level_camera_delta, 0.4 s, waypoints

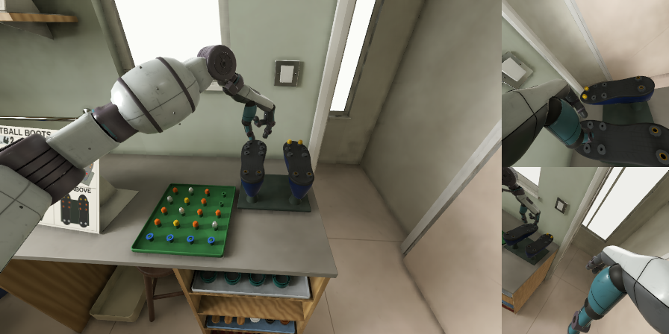R 449 45 202, 0 100 0, 5 0 100, 119, tips 21 -14 152, 30 130 154, 6 130 155. L 27 298 597, 1 100 2, -90 2 -43, 14, tips 21 -34 153, 23 -82 155, 8 -54 93. Base. Head 3 36. Camera 514, 0 59 81, 100 0 0

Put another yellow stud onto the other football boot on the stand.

R500500500500500500500t500500500i500500500 L367509439499500500499t500500500i500499501m500500500 B500500500
